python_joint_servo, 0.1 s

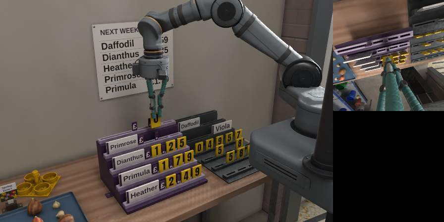R joints 28 -74 43 66 -24 84 -9, 514 248 238, -1 0 -100, 50 -86 0, 11. Torso joints 822. Base. Camera -351 717 623, 80 -48 -36, -52 -86 -2
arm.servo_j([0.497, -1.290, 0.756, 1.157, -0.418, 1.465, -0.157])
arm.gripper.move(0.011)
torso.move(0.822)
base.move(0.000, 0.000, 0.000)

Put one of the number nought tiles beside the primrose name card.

arm.servo_j([0.429, -1.229, 0.802, 1.095, -0.424, 1.472, -0.152])
arm.gripper.move(0.000)
